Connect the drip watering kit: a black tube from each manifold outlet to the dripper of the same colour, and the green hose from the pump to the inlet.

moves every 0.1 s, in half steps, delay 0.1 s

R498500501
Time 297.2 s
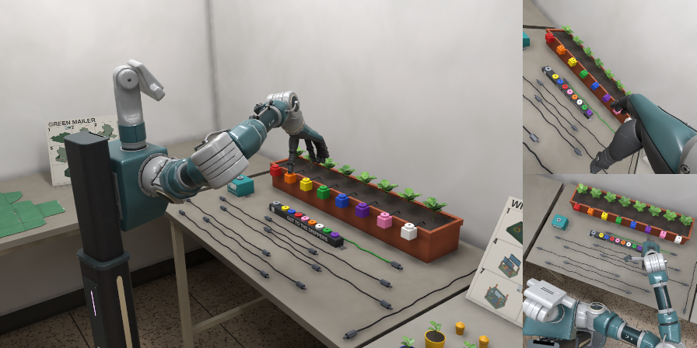C521 R524628603500600500567500574096t515488623i521606624m504606625r487607622l472604602e472591512

B497501494
B488503480
B476507460
B466510444
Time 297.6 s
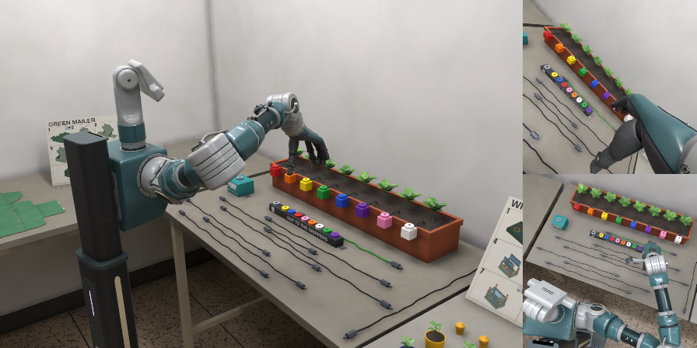C521 R523628598499600499570501572096t515488623i521606624m504606625r487607622l472604602e469591510

R488494494 B461511435
B463511438
B470509449
B481506468
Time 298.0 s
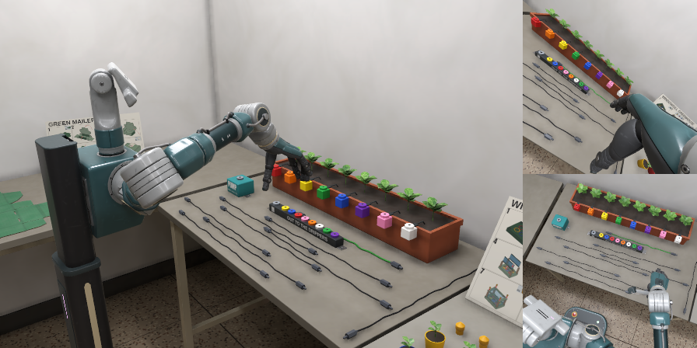C521 R506627567500600500581500559096t515488623i521606624m504606625r487607622l472604602e440591490

B493502487
hold
hold
hold
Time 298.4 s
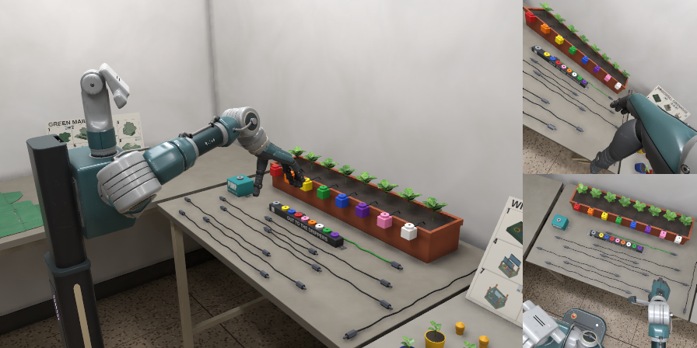C521 R503628561500600500583500556096t515488623i521606624m504606625r487607622l472604602e430591485

hold
hold
hold
hold
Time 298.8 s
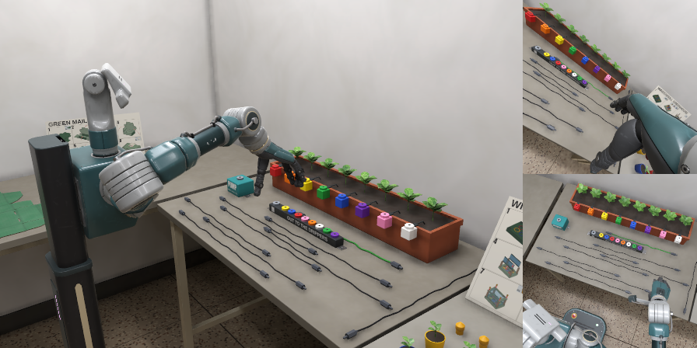C521 R503628561500600500583500556096t515488623i521606624m504606625r487607622l472604602e431591486

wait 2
Ri499500500m500490500r500497501
Ri497500500m500466493r500476499l501488505
Ri495500500m501445471r501442481l505457504
Ri495500500m502450457r502440455l507437481
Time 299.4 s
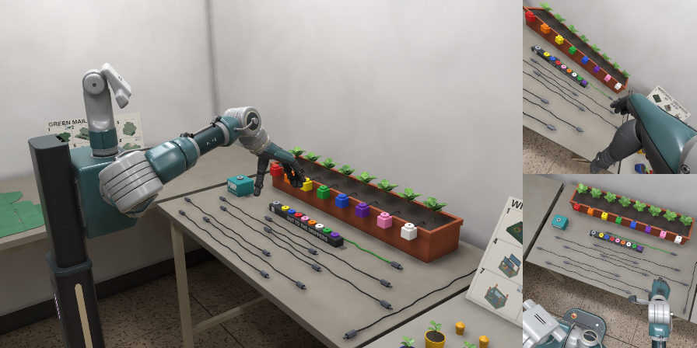C521 R503628561500600500583500556096t515488623i520606624m504593625r487600623l472602604e430591485

Rm502472461r502461450l505449456
Rm501492479l503477458
Rm501497492r501499488
Rm500500495l500502493
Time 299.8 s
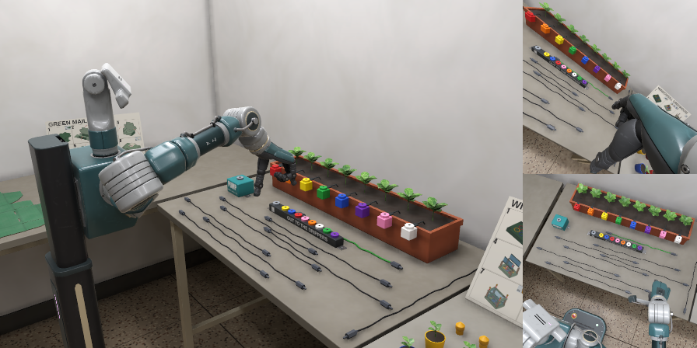C521 R503628561500600500583500556072t515488623i515605624m506544580r489540573l478537569e430591485

Rm500500496r501500498l500501496
R500498500r500500496l500500496
R506500498499498496500
R515500494497496492500
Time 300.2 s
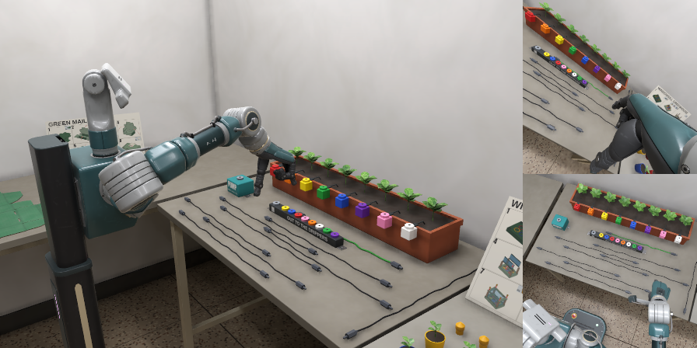C521 R503628561500600500583500556072t515488623i515605624m506544575r490540569l478539561e430591485

R523500491496496488500
R532500487496494483500
R541500481492492479500e509524491
R547502477490490475500e511528492
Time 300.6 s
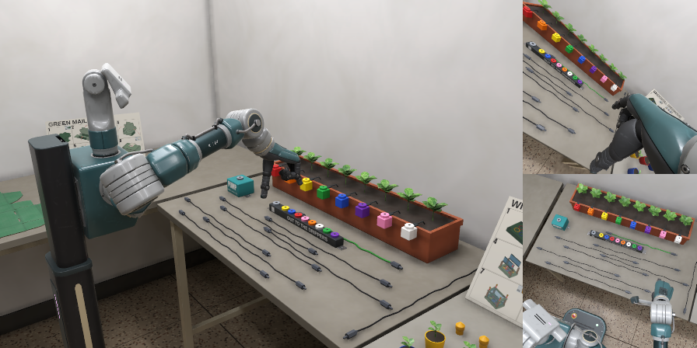C521 R508628559507600498581495558072t515488623i515605624m506544575r490540566l478539560e431592485

R555502474488490472500e513530491
R563502471484488467500e514530492
R569500469480486465500e517532493
R572502467476486463500e517536493
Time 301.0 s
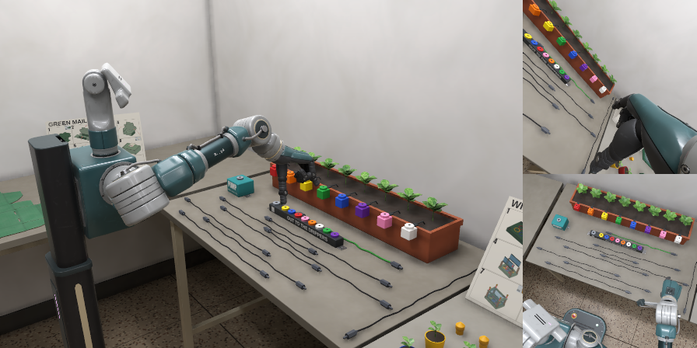C521 R520628553526596490575486565072t515488623i515605624m506544575r490540566l478539560e434598483

R576502466471484459500e521538495
R578502465467484457500e521540495
R581500465463482455500e523538498
R581500470457480452500e527542500
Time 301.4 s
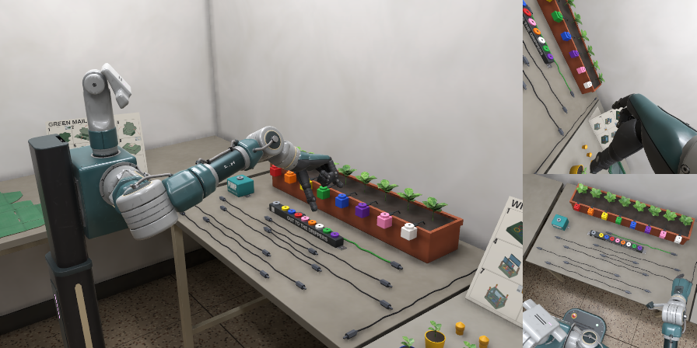C521 R537628545552582477562482576072t515488623i515605624m506544575r490540566l478539560e438605482

R580498475451480451500e528542502
R578498482445478450500e535544507
R575496491439478448500e532542507
R571494504433476447500e539540514
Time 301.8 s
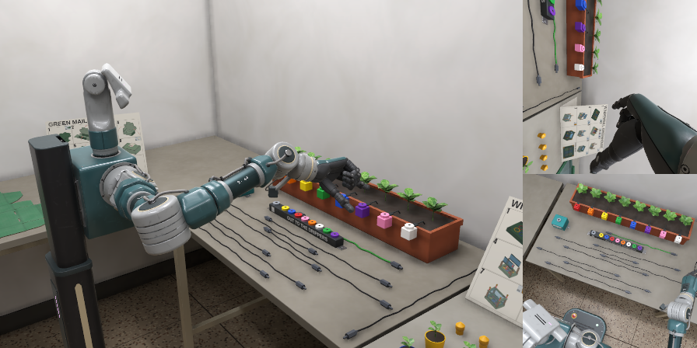C521 R554627538578551464546492589072t515488623i515605624m506544575r490540566l478539560e444614483

R566492517428476446500e541538517
R559490532422474445500e544536521
R551490548416472444500e545534522
R542492566414472443500e544530528
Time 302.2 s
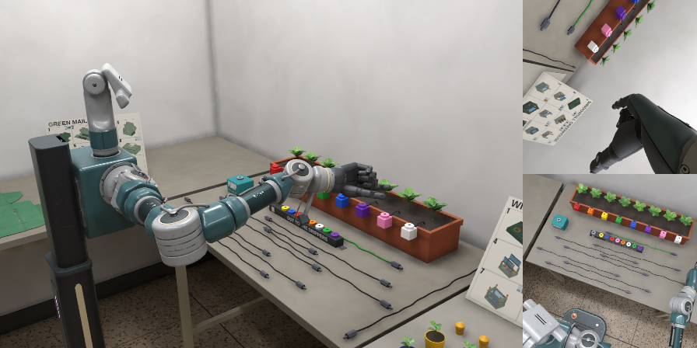C521 R569624541594501466533525591072t515488623i515605624m506544575r490540566l478539560e452622486

R530496584410470441500
R519502599406468439500
R508508612402466437500
R496516623401466435500
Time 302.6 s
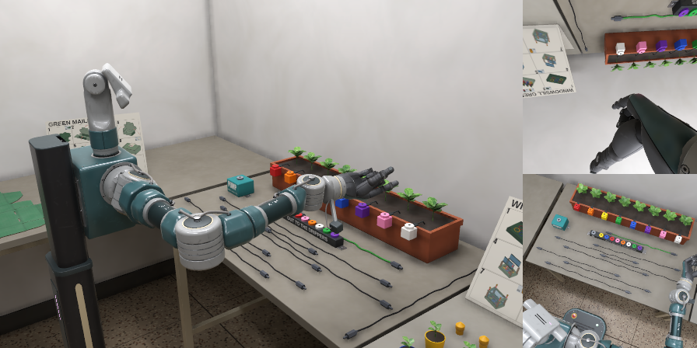C521 R577622558588453502533565569072t515488623i515605624m506544575r490540566l478539560e462628492

R486526632400464434500
R475536635397462430500
R467548631398460428500
R461564622398460428500
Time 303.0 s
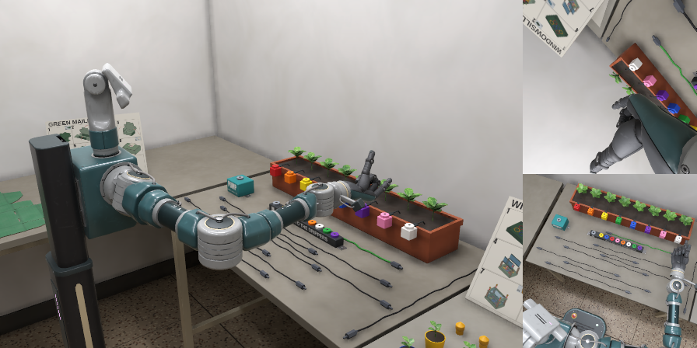C521 R574627586555443561554580526072t515488623i515605624m506544575r490540566l478539560e471632500

R459578612398458428500e542476549
R460588596399456429500e536482548
R465598576399456429500e533490547
R471598557402456430500
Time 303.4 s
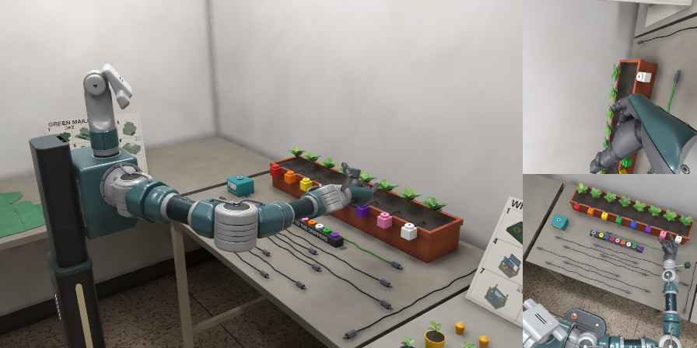C521 R566644611511486598585552497072t515488623i515605624m506544575r490540566l478539560e479628509

R479596537403456431500
R490590517404456433500
R502580496408458435500e521472544
R512568482411460440500
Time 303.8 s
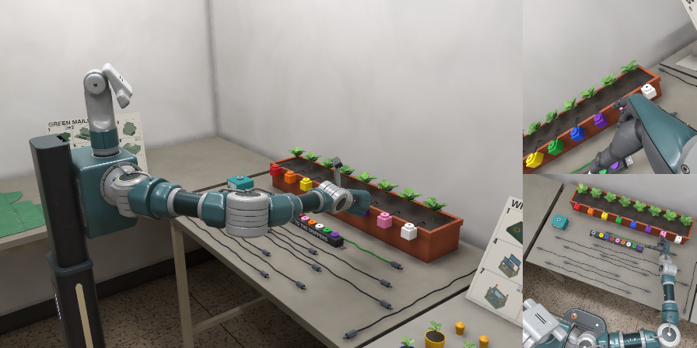C521 R562666618491553584600508506072t515488623i515605624m506544575r490540566l478539560e485625518

R523552469414462443500
R530540459417464448500e515478538
R538524454421468453500e512474538
R541508451426472457500e508468536
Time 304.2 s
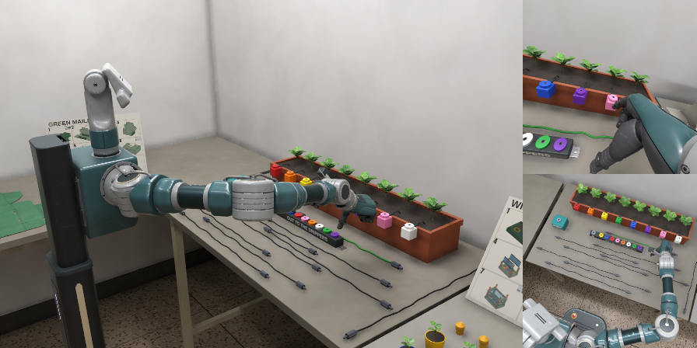C521 R567680611502593536591483537072t515488623i515605624m506544575r490540566l478539560e488619526

R541496451430476459500
R540486452436478462500
R538478454443480467500
R536474457449484472500
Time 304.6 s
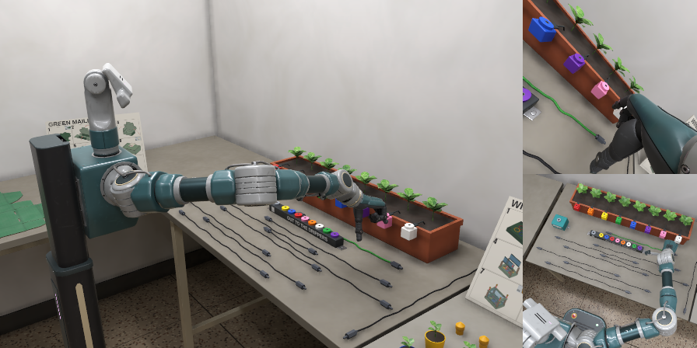C521 R577680599527596490577485562072t515488623i515605624m506544575r490540566l478539560e489613532

R532472465454488476500
R526472472462490480500
R520472476468492483500
R513478481476494487500
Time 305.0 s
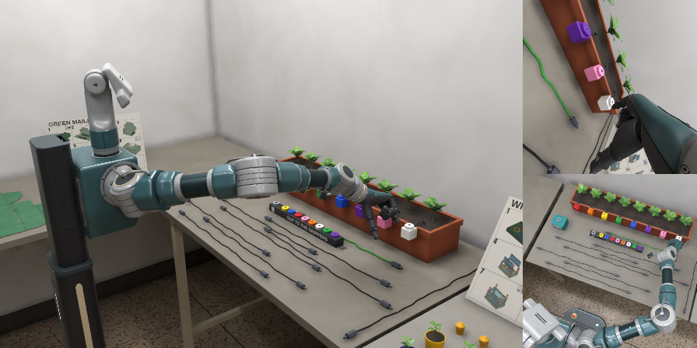C521 R585675590544582464569495572072t515488623i515605624m506544575r490540566l478539560e490610535

R506484488484498492500
R503492493492500496500
hold
hold
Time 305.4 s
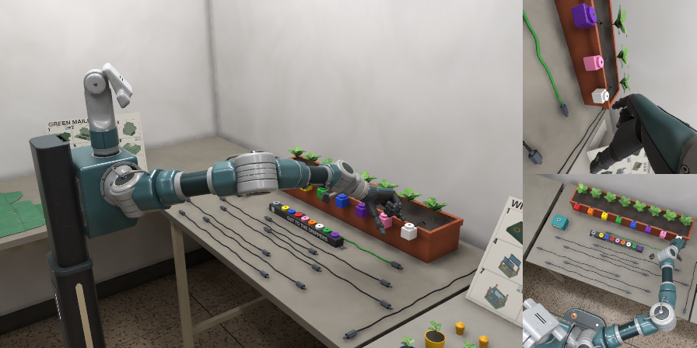C521 R587671586549575455567500574072t515488623i515605624m506544575r490540566l478539560e490608536

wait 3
R494496502
hold
R494496502
hold
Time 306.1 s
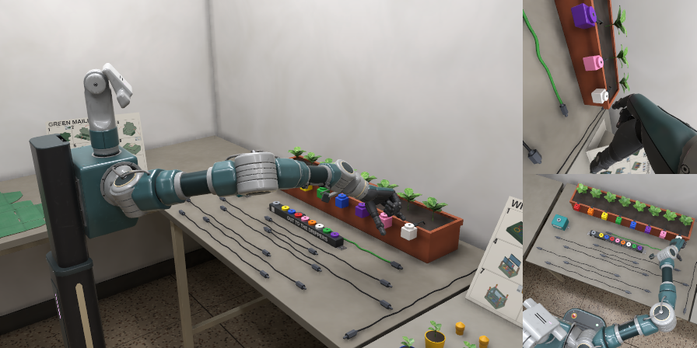C521 R587671587549574455567500574072t515488623i515605624m506544575r490540566l478539560e490608536

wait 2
R494514499t500504501i500491502
R489530495t500509502i500485502e503528490
R474548484t500511501i500484497e499532474
R466556475t500512500i500488493
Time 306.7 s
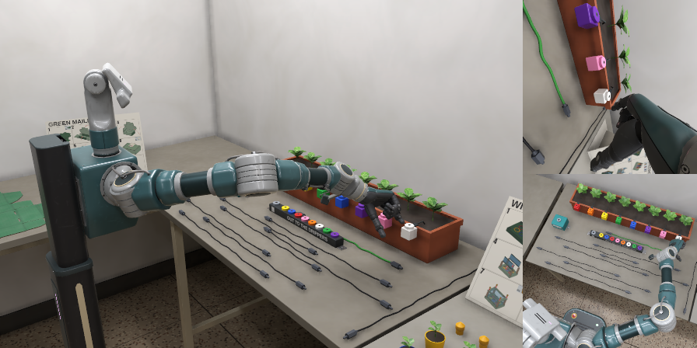C521 R586674586549574455567500574063t515492624i515597625m506544575r490540566l478539560e490610536

R474568484t500510496i500490485
R496578501t500510491i501489486
R526576523500498500500t500512483i501490490
R548564537t500510486i501490496
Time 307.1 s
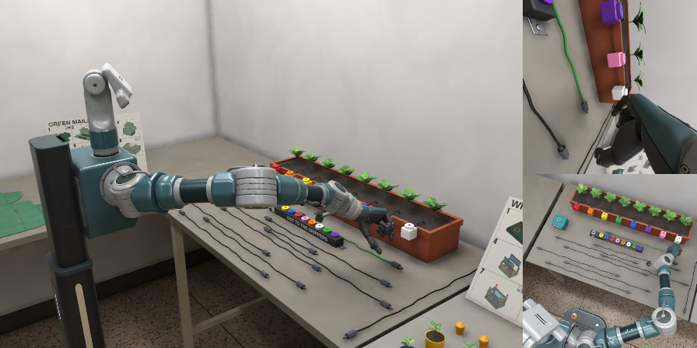C521 R582687583549574455567500574040t515507621i515579612m506544575r490540566l478539560e490616533

R549548539t501511490i501494499
R539538531t501508498i500499500
R525528519500500497500t500507498i501492497m500500498r500501498l500501499
R514522512t500499500i500498500m500500499r500501500l500501500
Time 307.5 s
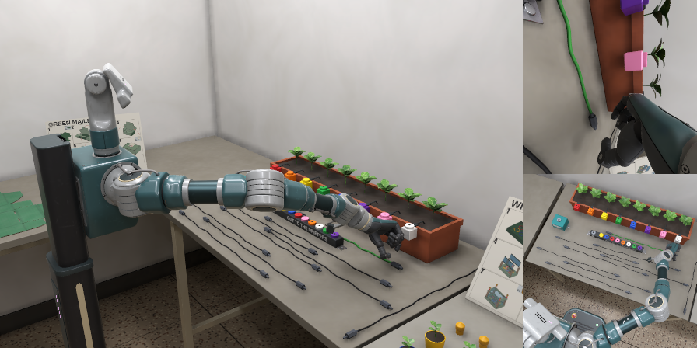C521 R592699590550574455567501575022t516520607i517571608m506544575r490540566l478539560e494624547

R503512505t500501499m500500501
Rt501501500m500500501r500500501
Rt501504500
Rt501508498i502492497m500500498r500500498l501500499
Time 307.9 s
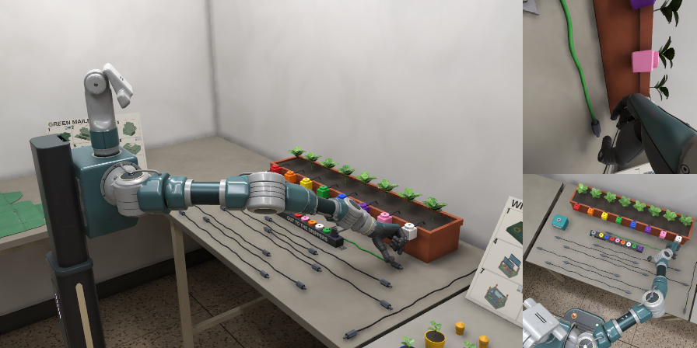C521 R595702591550574455567500575019t517522606i517569608m506543574r490541566l478540559e495627551

Rt500501500i500501500m500500499r500499500l501499500
R497504500498500501500i500502500m500500501
R496516498497500502500m500500501r500500501
R494528499495500503500
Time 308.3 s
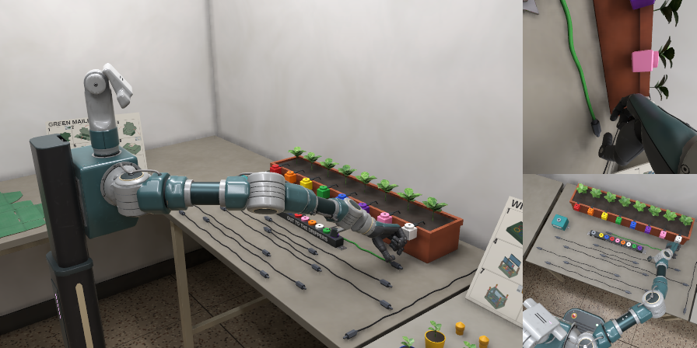C521 R595702591550574455567500575015t517526606i518568607m506543574r490540566l479539559e495627551

R494532499
R496528501497500502500
R496520498
R496510501
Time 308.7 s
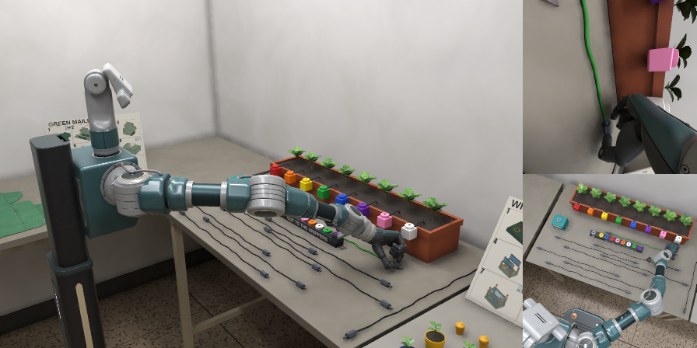C521 R594708591549574453567503575017t517525606i517569607m506543574r490540566l479539559e495631554

R494504499
hold
Ri500500501
hold
Rt500503500i500498501
Rt501505500i501496501
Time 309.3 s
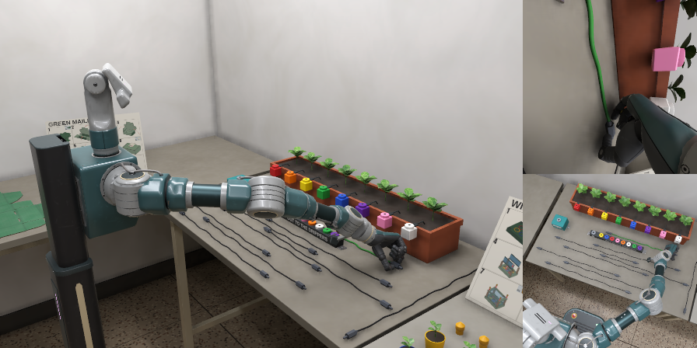C521 R594709591549574453567504575017t517525606i517569607m506543574r490540566l479539559e495632555

Ri501495501
R493504500
Rt500502500i501495500
R494504499i501495500
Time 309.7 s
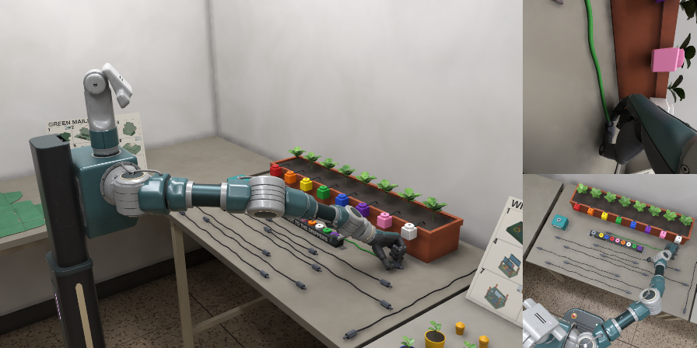C521 R594709591549574453567503575010t518529606i518566608m506543574r490540566l479539559e495632555

Rt500502500i501495500
Rt500502500i500495500
Rt500503500i500495500
Rt500503498i500496498r500500499
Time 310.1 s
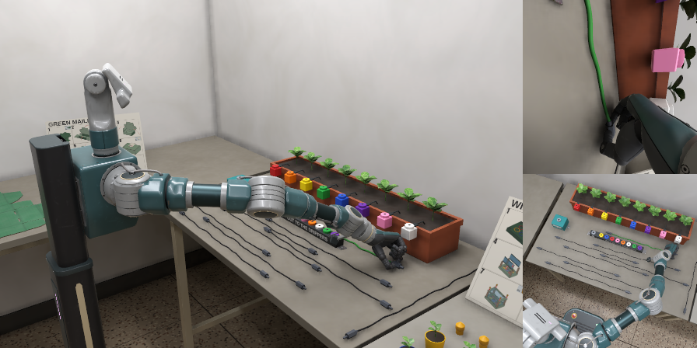C521 R594709591549574453567503575006t517531607i518561608m506543574r490540566l479539559e495632555

Rt502513492i503487492m500500497r500500497l500501498
Rt503523486i505479486l500500497
Rt504525484i505478485m500500497r500500497
Rt503525485i504478487m500500497r500500497l501500497
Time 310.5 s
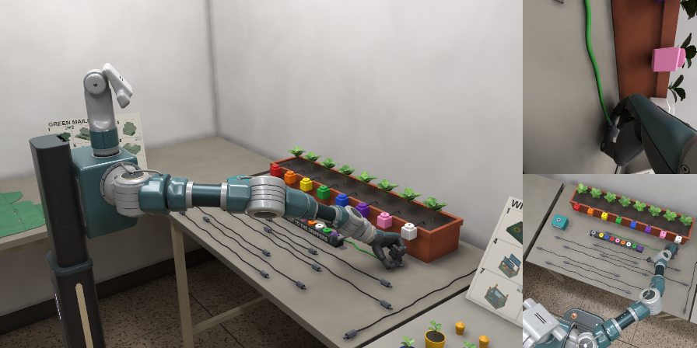C521 R594710591548574453567504575002t518534605i519558605m506543571r490540564l479539557e495632555

R494500499500500500500i505478486m500500497r500500497
R494492499m500500497r500500497l501501498
R496484498t503524484i505477484m500500497r500500497l500500498
R496468498t503523485i505478485m500500497l500500498
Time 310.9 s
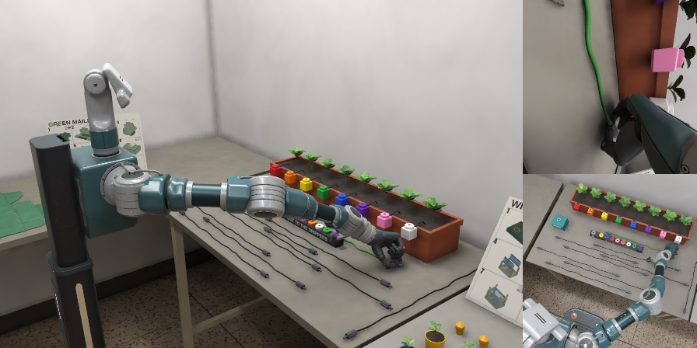C521 R594709591548574453567504575001t518535606i518558607m506543568r490540560l479540554e495632555

R496460501t502519488i504482488m500500497r500501497l500500498
R496468501t501514491i503485491m500500497l500501498
Rt500510494i502489494m500500497r500501497l500501498
Rm500501498r499501498
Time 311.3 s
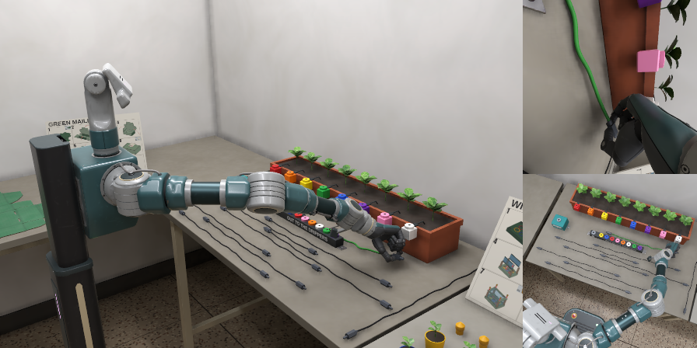C521 R594703591548574453567504575001t518534606i518558607m506544564r491541557l479540552e495628553

Rl500501499
hold
R491486501m500501500r500502500l500501500
R487470502501500502500
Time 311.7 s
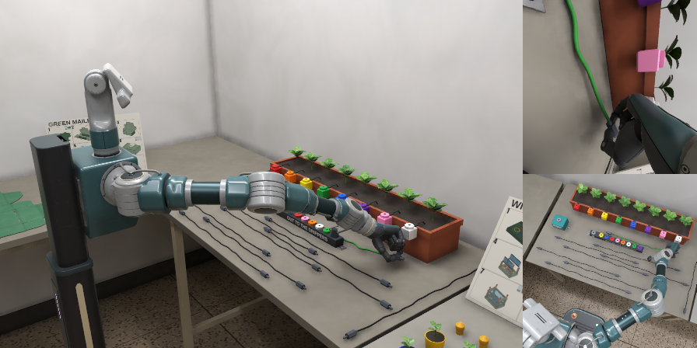C521 R594703591548574453567504575002t518534606i518558607m506544563r490541556l478541551e495628553

R479448505504500502500
R471430508508500504500
R463410514512502506500
R457398523513502508500e487444465
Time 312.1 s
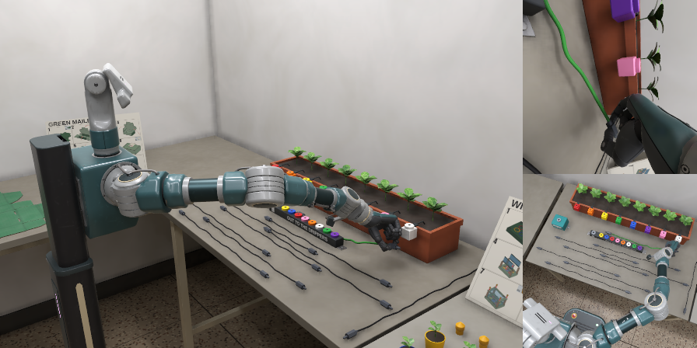C521 R590693592547577456567502575002t518534606i518558607m506545563r490543556l478542551e494622548

R454392532517502507500t501512494i503488493e486444470
R453392538521502509500t501515492i503485491
R454394542524504510500t502517490i502483489
R456396548527502510500t502514492i498486491
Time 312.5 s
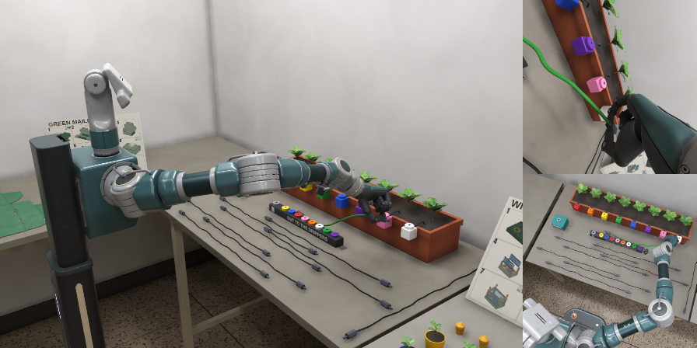C521 R582672599542584466568496573002t517534606i522558607m506545563r490543556l478542551e491610540

R455400554529502509500t503510495i500489494r500501499
R454402557530502508500
R454404559533502509500
R453408562533500509500
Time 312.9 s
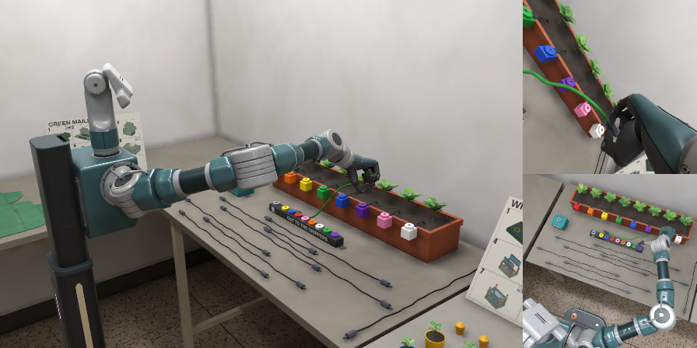C521 R573652611537592484569485570002t518534606i519558607m506545563r490544555l478542551e488604537

R453410565533498509500e493480500
R450414567533498506500e493476505
R446416570533498506500
R442422567532498507500
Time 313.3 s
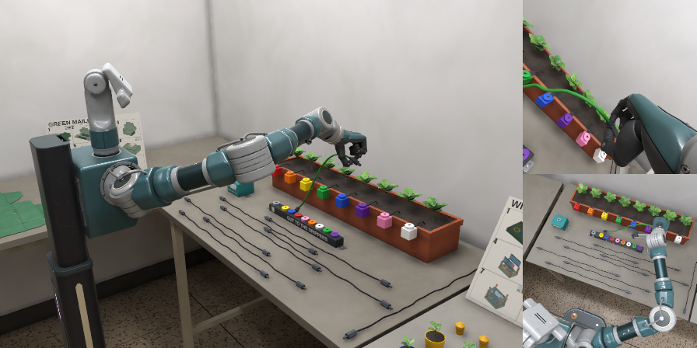C521 R564635625532594506570472566003t518534606i519558607m506545563r490544555l478542551e487599537

R438428568529496506500
R433434572528496505500
R425440575524498503500
R421446575522500504500e494476523
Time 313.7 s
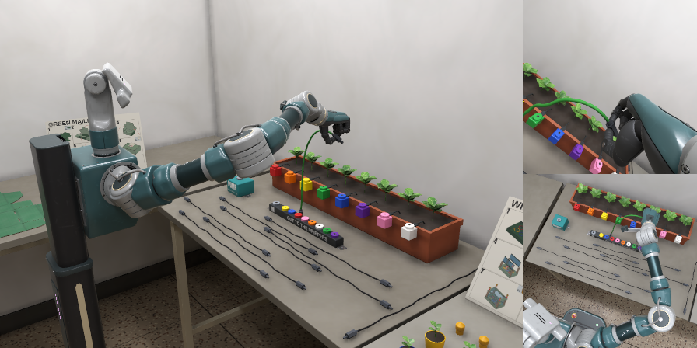C521 R552621641528592526570462561003t518534606i519558607m506545563r490544555l478542551e486596539

R415456574520500503500e492472527
R411466572515500504500e492472530
R406476571511500502500e494474536
R402484569510502503500e493474542
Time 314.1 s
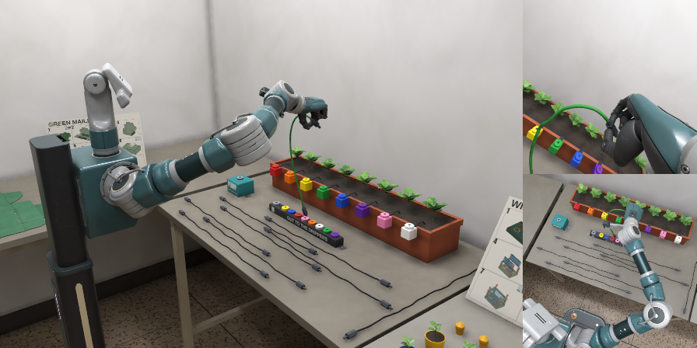C521 R536612656527589537571456556003t518534606i519558607m506545563r490544555l478542551e485590544

R397490565507502503500
R394494562506502501500
R392494559506502501500
R390498556
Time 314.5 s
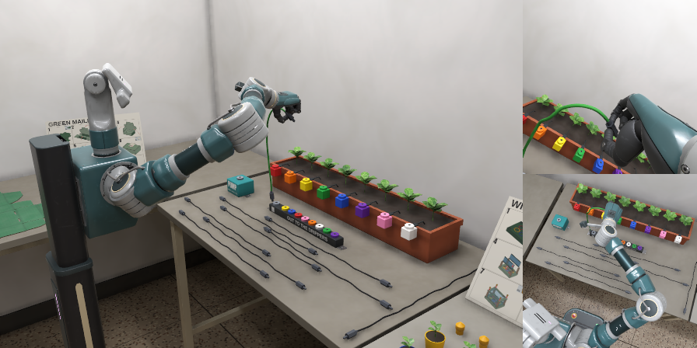C521 R516610670527587540572454552003t518534606i519558607m506545563r490544555l478542551e483584553

R388498552504502502500e479468557
R385500549
R386500546
R385500545
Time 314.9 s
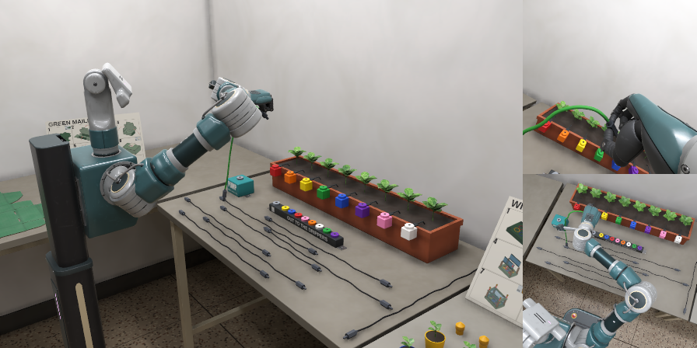C521 R494610681526587542573453550003t518534606i519558607m506545563r490544555l478542551e479578564

R386502543501500502500
R385502542
R388504539
R395502535e451476562
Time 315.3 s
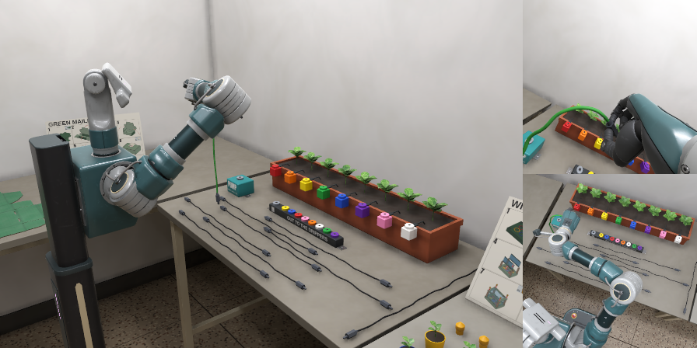C521 R472610690526587543573453550003t518534606i519558607m506545563r490544555l478542551e472573578

R410504529
R427502522
R447502515
R465500510
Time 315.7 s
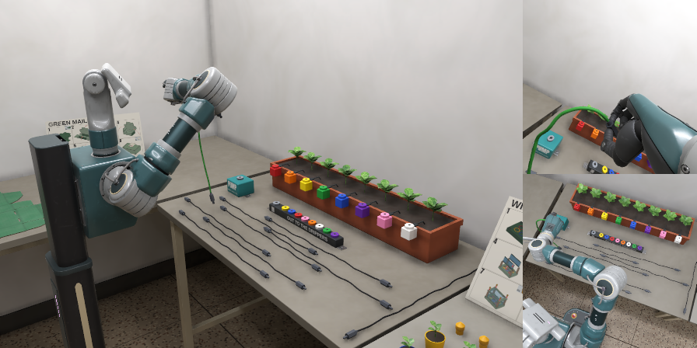C521 R455611696526587543573453550003t518534606i519558607m506545563r490544555l478542551e463569589

R482500505
R491500501502500499500
hold
hold
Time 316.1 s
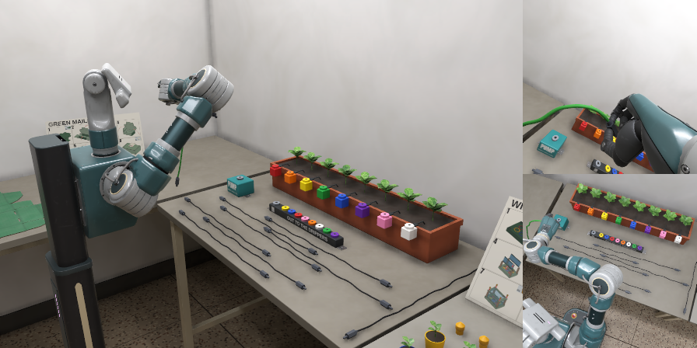C521 R452611697526586543573453550003t518534606i519558607m506545563r490544555l478542551e461568592

hold
hold
hold
hold
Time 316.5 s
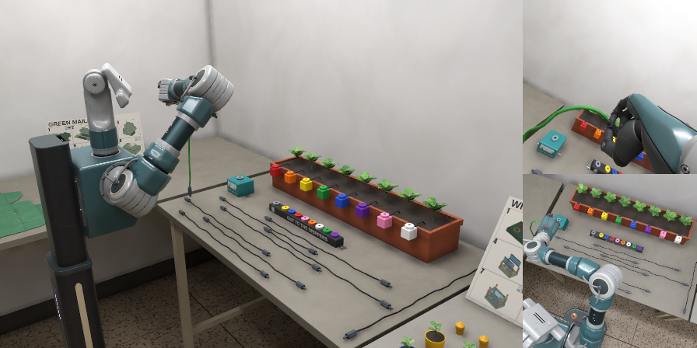C521 R452611697526586543573453550003t518534606i519558607m506545563r490544555l478542551e461568592

hold
hold
hold
hold
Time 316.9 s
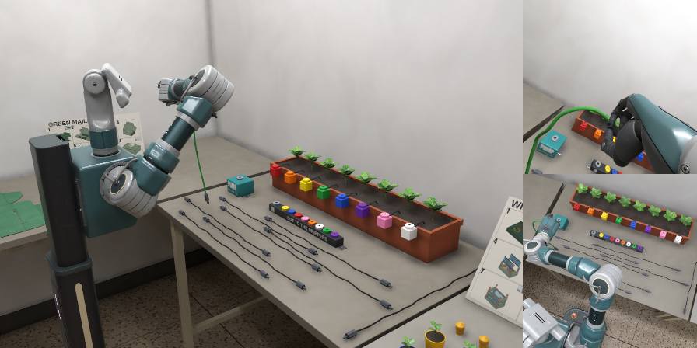C521 R452611697526586543573453550003t518534606i519558607m506545563r490544555l478542551e461568592

hold
hold
hold
hold
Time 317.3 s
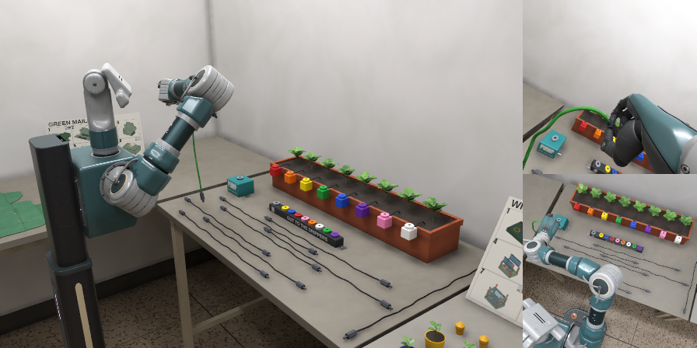C521 R452611697526586543573453550003t518534606i519558607m506545563r490544555l478542551e461568592

hold
hold
hold
hold
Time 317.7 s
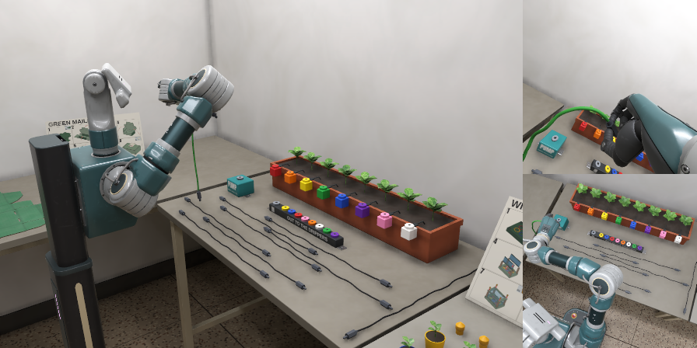C521 R452611697526586543573453550003t518534606i519558607m506545563r490544555l478542551e461568592

hold
hold
hold
hold
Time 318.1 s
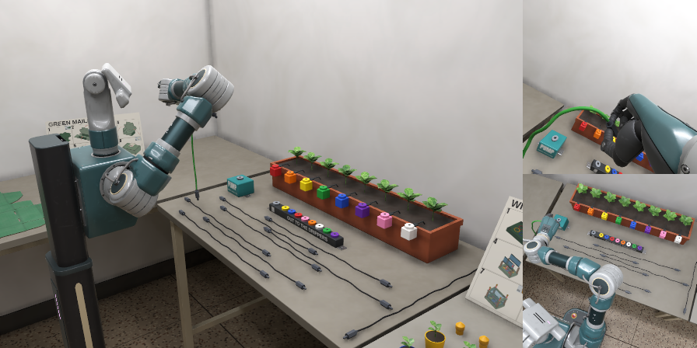C521 R452611697526586543573453550003t518534606i519558607m506545563r490544555l478542551e461568592

hold
hold
hold
hold
